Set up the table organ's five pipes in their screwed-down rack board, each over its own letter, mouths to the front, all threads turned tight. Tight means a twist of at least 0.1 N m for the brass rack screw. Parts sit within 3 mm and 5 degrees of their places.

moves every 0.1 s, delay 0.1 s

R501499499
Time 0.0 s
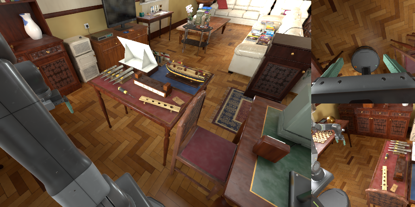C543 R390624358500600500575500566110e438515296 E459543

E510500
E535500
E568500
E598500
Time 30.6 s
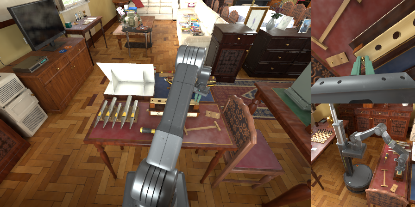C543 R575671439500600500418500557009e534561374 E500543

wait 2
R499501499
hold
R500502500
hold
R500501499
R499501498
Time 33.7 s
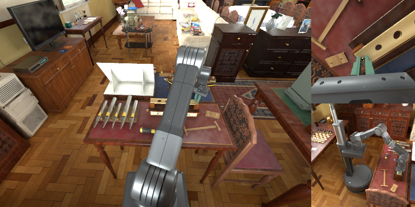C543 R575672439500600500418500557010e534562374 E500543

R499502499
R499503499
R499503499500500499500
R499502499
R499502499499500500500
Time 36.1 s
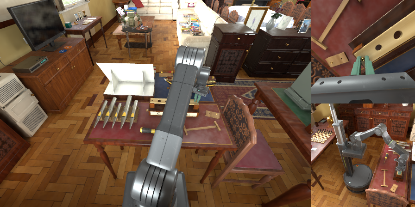C543 R575673440501600499418501557010e533562375 E500543

R499502501
R499502500
R500501500
hold
R501501500
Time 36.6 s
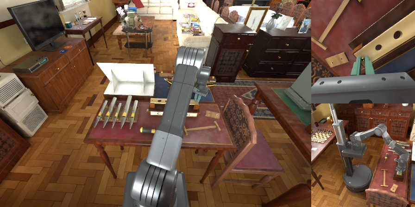C543 R576672440500600499418501557010e534563375 E500543

R501501499
R501501498
R502501498
R502501497
R501501496
R501501495
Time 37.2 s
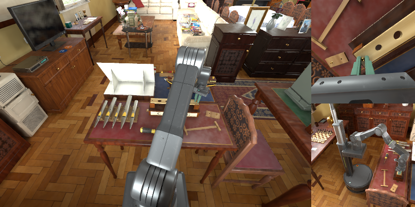C543 R576673439500600500417500556010e534562374 E500543

hold
R500499499500500500500
hold
hold
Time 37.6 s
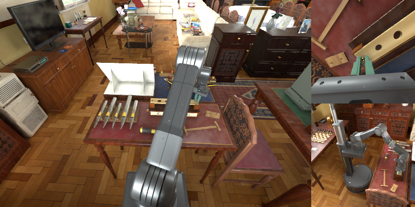C543 R575672439500600500417500556010e534562374 E500543

hold
hold
R500499498500525500500
R500499498500550500500
R500499498500557499500
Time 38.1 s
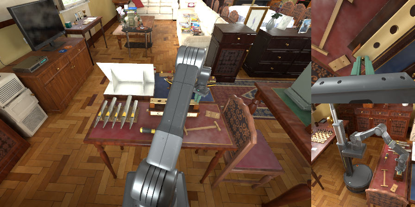C543 R575673439500600500444500583010e534562374 E500543

R500499499500557499500
R500499499500558500500
R500499499500558500500
R500499499500558500500
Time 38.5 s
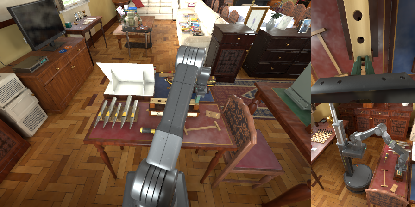C543 R575673439500600500529500596009e534562374 E500543

R500499499500558500500
R500499499500558500500
R500499499500558500500
R500499500500558500500
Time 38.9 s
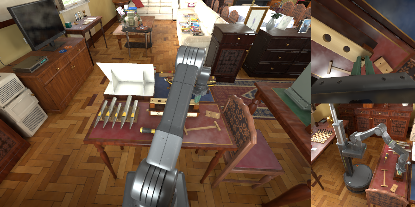C543 R575673439500600500593500538009e534562374 E500543

R500499500500558499500
R500499500501558499500
R501499500501558500500
R501499500501558500500
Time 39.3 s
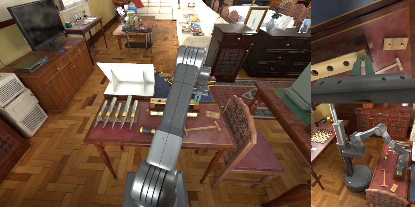C543 R575673439500600500587500452010e534562374 E500543

R501499500500558499500
R501499500500558499500
R501499499501558499500
R501499499501558499500
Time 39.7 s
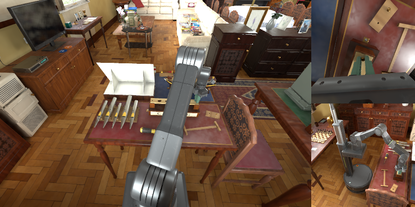C543 R575673439500600500517500401010e534562374 E500543

R501499499500558500500
R501499499500558500500
R501499499500558499500
R501499499500557499500
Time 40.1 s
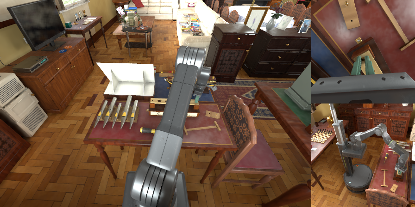C543 R575673439500600500434499425010e534562374 E500543

R501499499500557499500
R501499499500558499500
R501499498500554499510
R501499498500533499508
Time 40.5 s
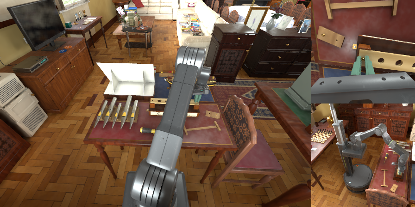C543 R575673439500600500400500501010e534562374 E500543

R501499498500512499500
hold
R499499499500495500500
R499499500500474500500
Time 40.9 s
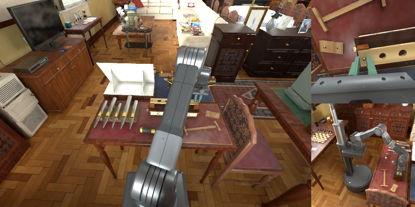C543 R576673439500600500400500509018e534562374 E500543

R499499500500453500500
R499499499500444500500
R499499499500442500500
R499499499500442500500
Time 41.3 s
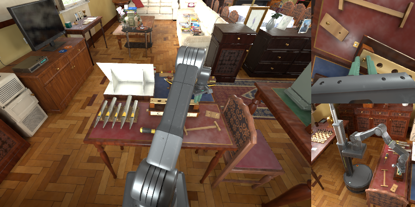C543 R576673439500600500424500435018e534562374 E500543

R499499499500442500500
R499499499500442500500
R499499499500442500500
R499499499500443500500
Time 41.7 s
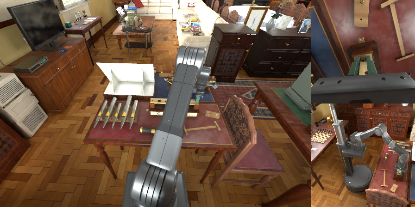C543 R576673439500600500503500400018e534562374 E500543

R499499499500443500500
R499498499500442500500
R499498499500442500500
R499499499500442500500
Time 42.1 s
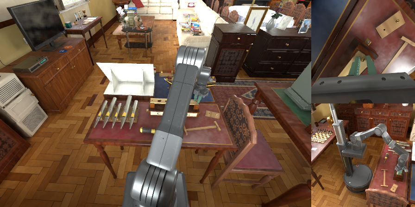C543 R575673439500600500579500439018e534562374 E500543

R499499499500442500500
R499499499500442500500
R500499499500442500500
R500499499500442500500
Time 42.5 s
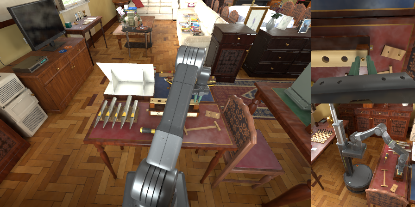C543 R576673439500600500597500524018e534562374 E500543

R499499499500442499500
R499499499500442499500
R499499499500442500500
R499499499500442500500
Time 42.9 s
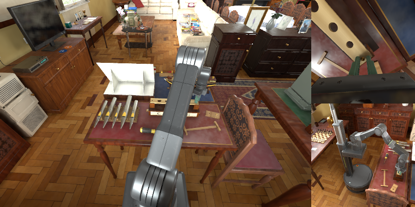C543 R576673439500600500542500591018e534562374 E500543

R499499499500442500500
R499498500500442500500
R499499500500443500500
R499499499500443500500
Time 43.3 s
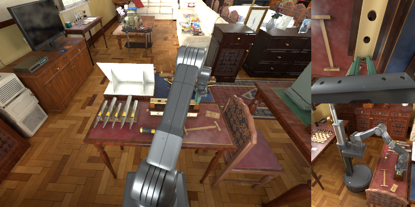C543 R576673439500600500456500590018e534562374 E500543

R499499499500446500482
R499499499500466500500
R499499499
hold
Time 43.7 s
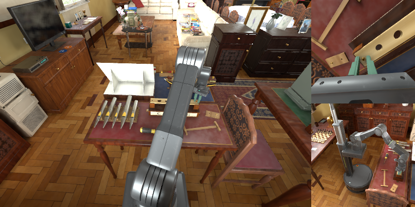C543 R575673439500600499417500556018e534562374 E500543

hold
hold
hold
hold
R500499498500524500500
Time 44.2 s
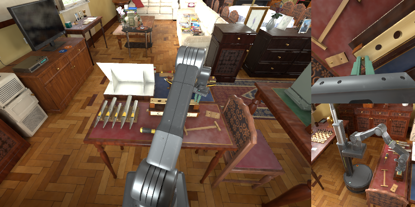C543 R575673439500600500418500557009e534562374 E500543

R500499498500549500500
R500499498500558499500
R500499499500559499500
R500499499500559500500
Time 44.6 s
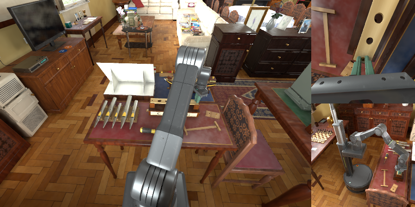C543 R575673439500600500485500599009e534562374 E500543

R500499499500558500500
R500499499500558499500
R500499499500558499500
R500499499500558500500
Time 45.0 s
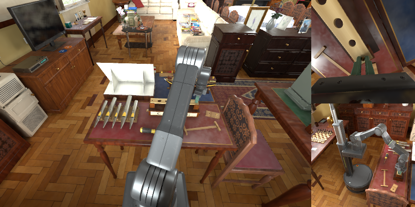C543 R575673439500600500567500574009e534562374 E500543

R500499500500558500500
R500499500500558499500
R500499500501558499500
R500499500501558499500
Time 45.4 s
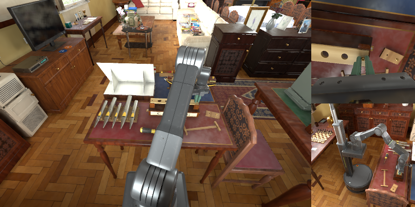C543 R575673439500600500600500494009e534562374 E500543

R501499500500557500500
R501499500500557500500
R501499500501558499500
R501499500501558499500
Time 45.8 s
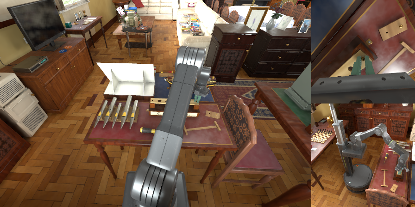C543 R575673439500600500558500419009e534562374 E500543

R501499500500558499500
R501499499500558499500
R501499499501558499500
R501499499501558499500
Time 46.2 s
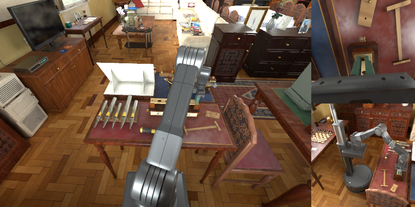C543 R575673439500600500473500404009e534562374 E500543

R501499499500558499500
R501499499500558500500
R501499498500558499500
R501499498500558499500
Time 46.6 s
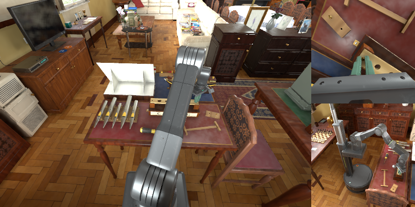C543 R575673439500600500408500460009e534562374 E500543

R501499498500554499510
R501499498500533500508
R501499498500511500500
hold
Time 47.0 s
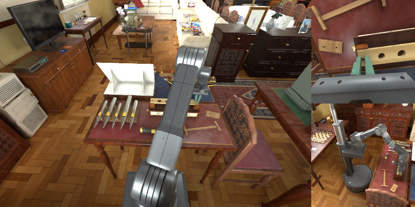C543 R576673439500600500401500511020e534562374 E500543

R499499499500496499500
R498499500500475499500
R499499500500453500500
R499499499500443500500
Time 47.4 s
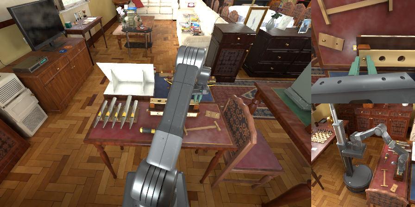C543 R576673439500600500403500474017e534562374 E500543

R499499499500442500500
R499499499500442500500
R499499499500442500500
R499499499500442500500
